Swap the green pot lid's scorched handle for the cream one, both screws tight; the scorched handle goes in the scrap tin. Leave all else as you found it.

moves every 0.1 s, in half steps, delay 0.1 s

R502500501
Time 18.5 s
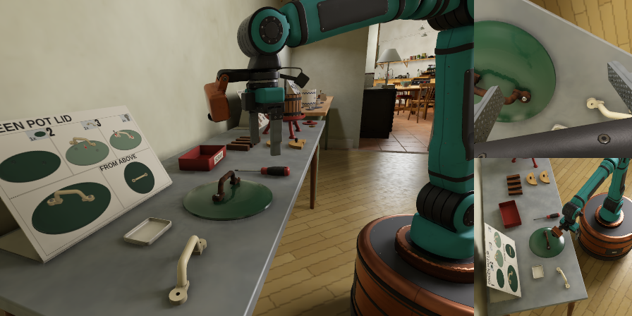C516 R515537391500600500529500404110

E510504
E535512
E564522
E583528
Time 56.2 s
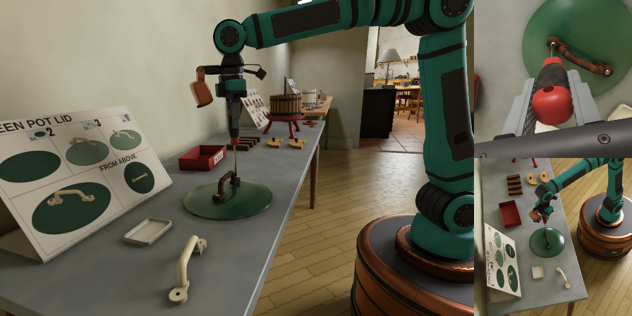C516 R498531436499600500541500409031

R499506504501376498500
R498506504501374499500
R498506501502374499500
R498506501502376499500
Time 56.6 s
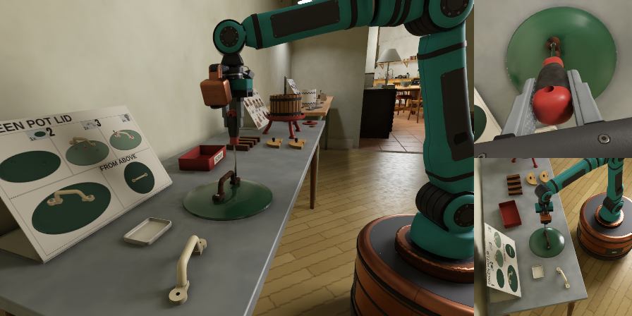C516 R498531436499600499594500466031

R498506500502376500500
R498506500500376500500
R498506499500376500500
R498506499500376500500
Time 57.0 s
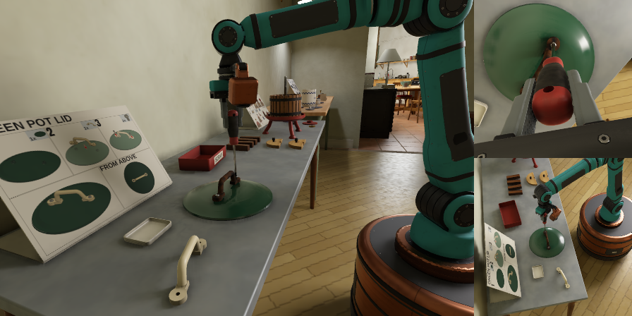C516 R497531436500600499589500545031

R500506497500376500500
R500506497500382500500
R501506497500420500500
R502506499500462500500
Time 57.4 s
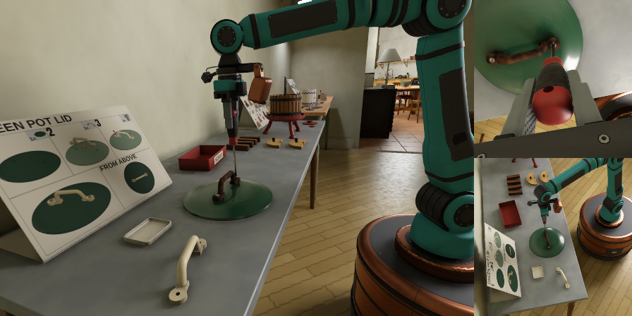C516 R497531436500600499530500595031

hold
hold
hold
R500496500
R502488500500506500500
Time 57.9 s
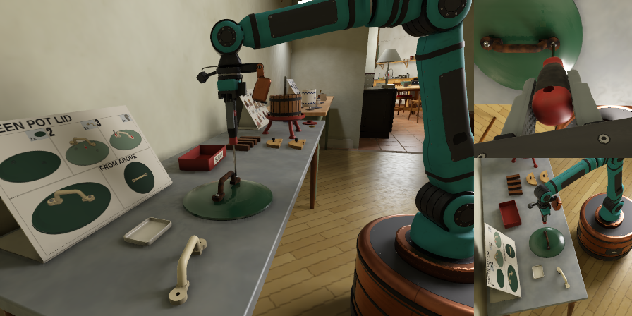C516 R497531436500600500515500599031

R502486502500544500500
R503490504500588502500
R503496503500614500500
R503500503500620500500
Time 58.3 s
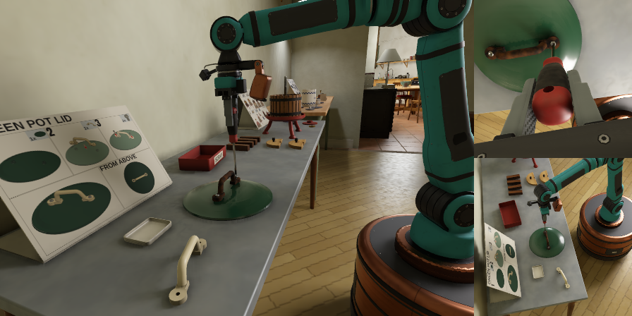C516 R497529436500600500540500592031

R504500502500622500500
R504500501500622500500
R506498501500622500500
R506500502499622502500
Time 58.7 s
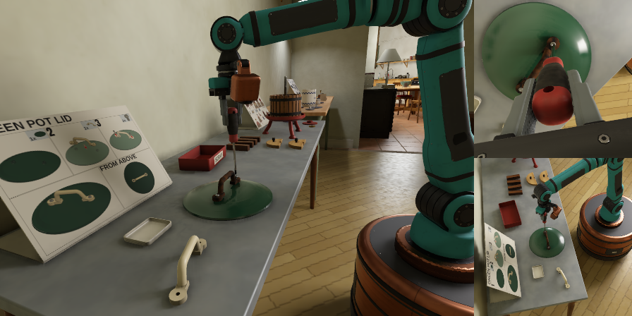C516 R497529436500600500594500535031

R506500501500622502500
R506500500500622502500
R505500497500622500500
R505500497500624500500
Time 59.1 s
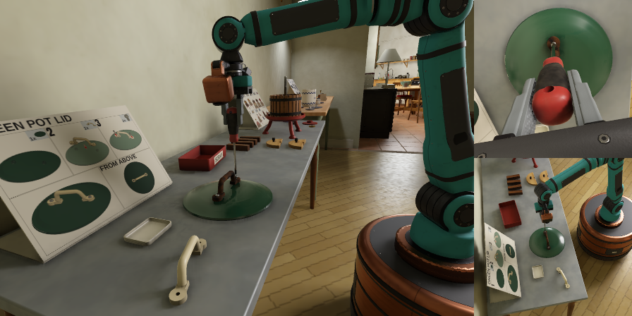C516 R498529437500600499590500457031

R505500496500622500500
R504500498502622501500
R504500497502622501500
R503500497500622500500
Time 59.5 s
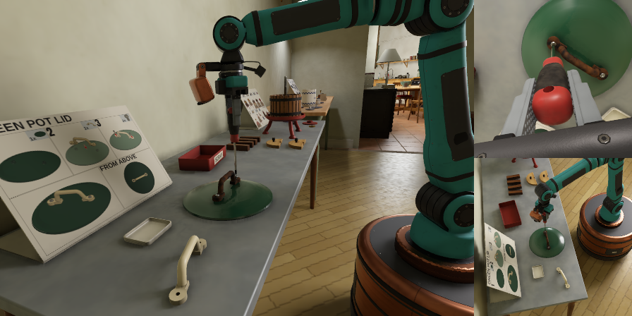C516 R498529436500600500531500405031

R502500496500622500500
R502500496500622500500
R501500496500622500500
R500500496500622500500
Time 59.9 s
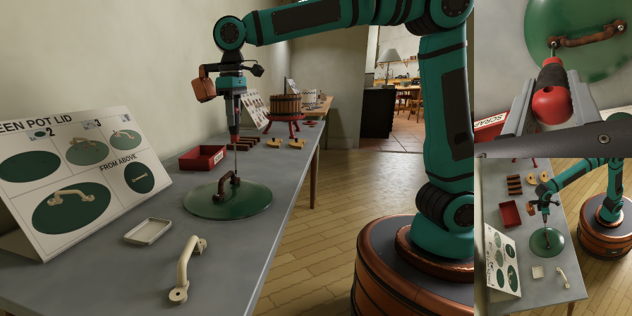C516 R498529435500600500453500412031

R497500497502622499500
R498500499501624498500
R498500499500624500500
R500500500500616500500
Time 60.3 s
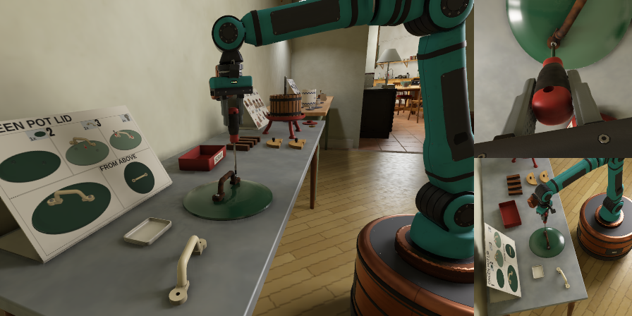C516 R498529435500600500404500473031

R500510500500576500500
R500520500500528500500
R502518500500464500500
R504508499500416500500
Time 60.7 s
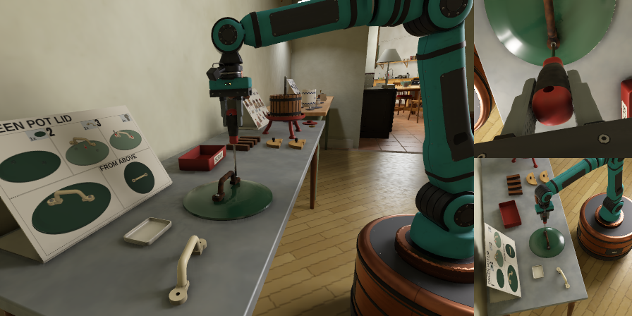C516 R497531435500600500403500524032

R506506499500388500500
R506506500500382500500
R506506501500380500500
R506506502501380498500
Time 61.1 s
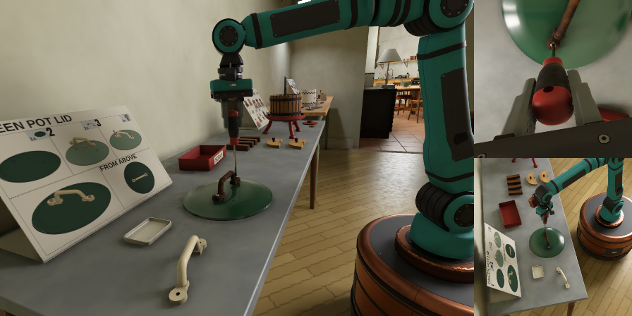C516 R498531435500600500406500465031

R505506503499380497500
R504506504499380499500
R504506505499378498500
R504506503500378500500
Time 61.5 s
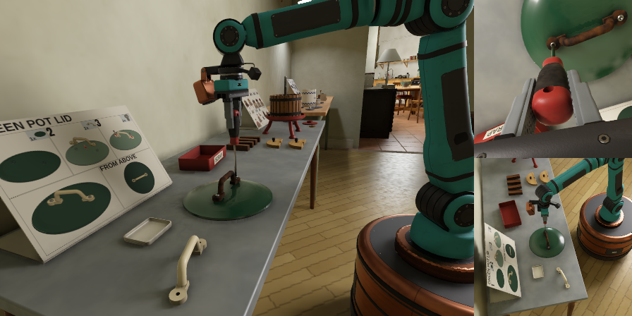C516 R498531435500600500458500409031

R503506503502380500500
R502506504500380500500
R499506504500380498500
R499506504501378498500
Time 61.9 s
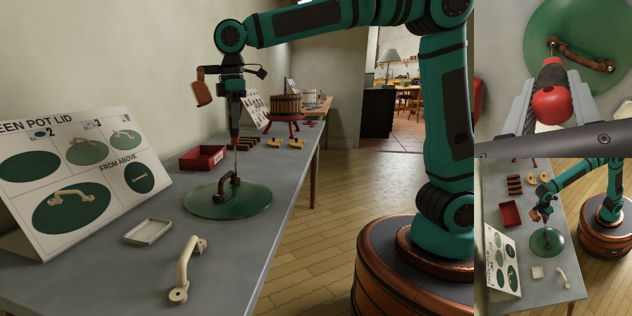C516 R498531436499600500534500406031

R498506503501380498500
R500506503500380500500
R500506503500380500500
R499506503500378500500
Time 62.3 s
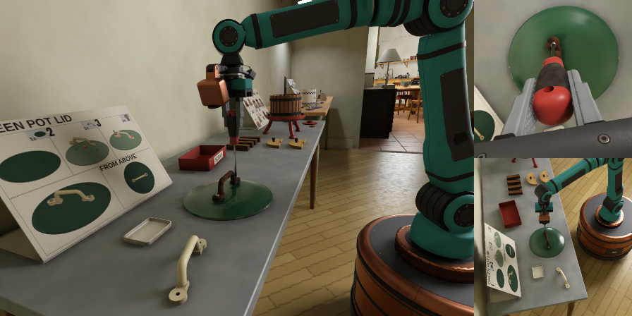C516 R498531436500600500591500458031

R498506500502378500500
R498506500502380500500
R498506500502380500500
R498506499500380500500
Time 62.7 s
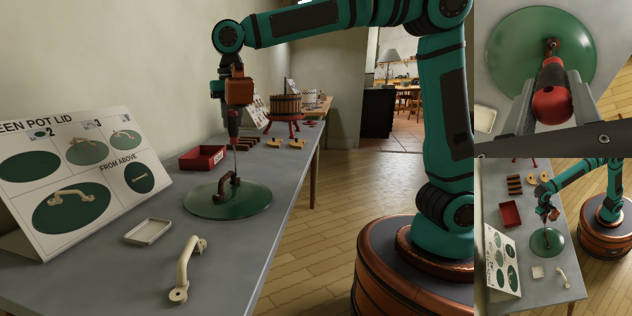C516 R497531436500600500594500534031

R498506499500380500500
R500506497500386500500
R500506497500422500500
R502506499
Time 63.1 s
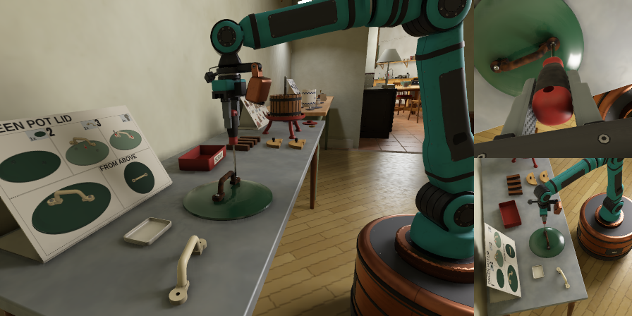C516 R497531436500600499544500590031

hold
R503506501500498500500
hold
hold
R502490499
